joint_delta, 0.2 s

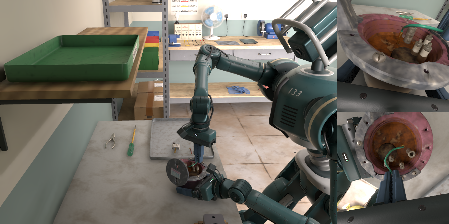R joints 108 10 -112 97 -73 70 30, 413 10 112, 0 0 -100, 77 -64 0, 3. L joints 1 26 -33 116 -151 28 -5, 449 35 24, 70 -65 -29, -68 -74 2, 99. Torso joints 353. Base. Camera 568 956 703, -5 -92 -39, -100 5 -1

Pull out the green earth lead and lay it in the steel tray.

R516507516502515517494497 L500500499500500501499490
